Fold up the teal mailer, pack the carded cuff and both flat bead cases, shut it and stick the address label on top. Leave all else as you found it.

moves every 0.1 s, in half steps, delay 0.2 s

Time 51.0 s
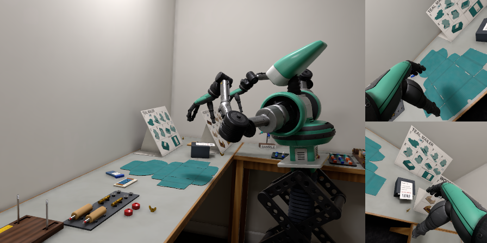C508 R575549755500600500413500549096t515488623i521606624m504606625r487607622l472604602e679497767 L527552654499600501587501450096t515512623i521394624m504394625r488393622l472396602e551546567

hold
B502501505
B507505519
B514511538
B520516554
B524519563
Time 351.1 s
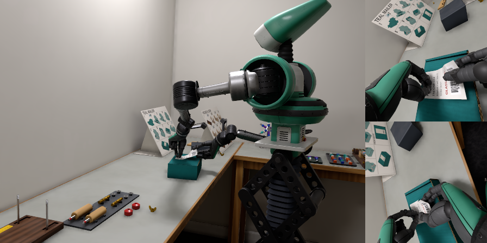C508 R521595675404526509526574562025t515526624i524567626m506567624r490541561l479539556e643575648 L502600674499600504536504407000t516457622i523446624m506446623r490460559l479460554e504520571

Rr500500502l500500501 L497516497497500501500t500505502r500500502l500500502
R500506504m500508502l500500501 Lr500500503l500500502
Rm500507502r500501501 Lt500504501i500497501
R500504504l500501501
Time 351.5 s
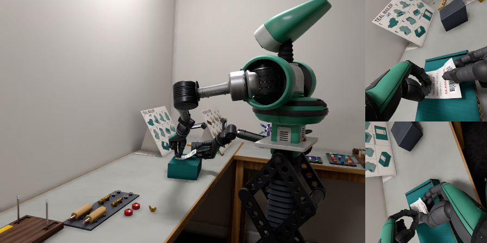C508 R521595675404526509526574562027t515526624i524567626m506569624r490539565l479538558e643575648 L502600674499600504536504407000t516458622i523446624m506445623r490459561l479460555e504520571

Rm500505502
R498502504m500504501 Lt500502501i501498501m500499501
R499502502m500502501 Lt500500501i500499501m500500501r499500499l500500499
Lt500499501r499500497l500499498
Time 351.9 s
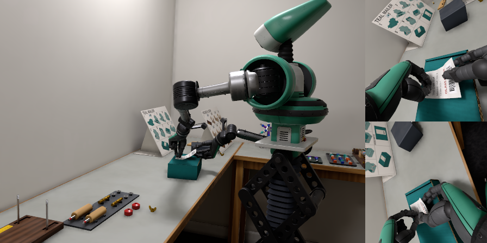C508 R521595676404526509526574562028t515526624i524567626m506572626r490540566l479539560e643575648 L502600674499600504536504407000t516458622i523446623m506445623r490459562l478460556e504520571

Rm500500501 L499516497
Rm500499500 Lt500502501m500499501r500499498l501499498
Rm500498499 Lt500503501i501498501m500498501l501500500
Rm500498499 Lt500504501i501497501r500500501
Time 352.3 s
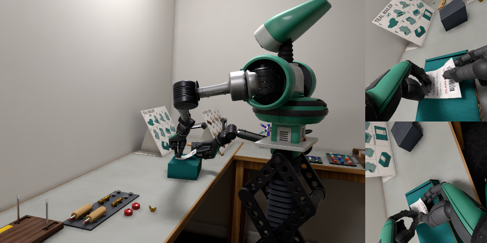C508 R521595676404526509526574562028t515526624i524567626m507572627r490540566l479539560e643575648 L502600674499600503536504407000t516457622i523446624m506445624r490459559l478459554e504520571

Rm500498499 Lt499505501r500500502l500501502
Rm500498499 Lm500497501r500500502l500501502
R502500501 Lr500500502l500501502
R513498501m500498500 Lt499505502r500501502l501501502
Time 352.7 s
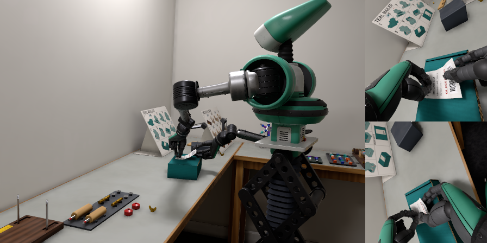C508 R521595676404526509526574562027t515526624i524567626m507569625r490540566l479539560e643575648 L502600674499600503536504407000t516458622i523446624m506445624r490459561l478460555e504520571

R522496501e524494506 Lr500501502
R526494501
R527494503t500495500i500505500m500505500
R528494506496500500500t500490500i500511500m500511500 Ll500500501
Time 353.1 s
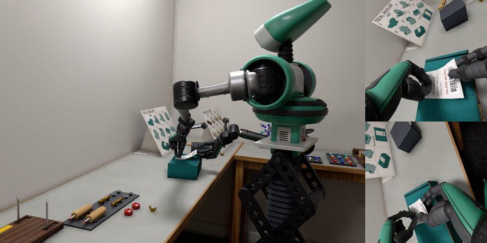C508 R525594675404526509526574562026t515526624i524567626m507567625r490540566l479539560e647574648 L502600674499600503536504407000t516458622i523446624m506445624r490460563l479461557e504520571

R531488514491502500500t500489500i500511500m500511500 Li501496501r500500501
R541480525485502500500e534488487
R548474535480502500500e538486480
R555470540476502500500e537486477
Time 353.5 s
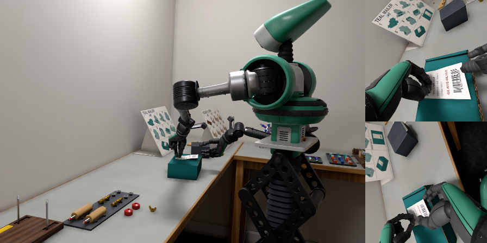C508 R533591678404526508526577558048t515515624i524578626m507579625r490540566l479539560e654572648 L502600674499600503536504407000t516458622i523445624m506444624r490460564l479461558e504519571

R549470537478502501500e532486492 Li500498501
R538478528482502501500 Lt499504501
R522486519488500501500 Lr500500499l500500499
R509494510
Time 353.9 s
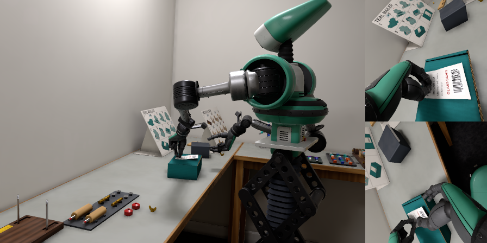C508 R543585685404527505526585545050t515514624i524579626m507579625r490540566l479539560e660569646 L502600675499600503536504407000t516458622i523445624m506444624r490460564l479461558e504519571

R500498504498500499500
R497500501 Lt500503501m500499501
Lr500499499
L498510495l501499499
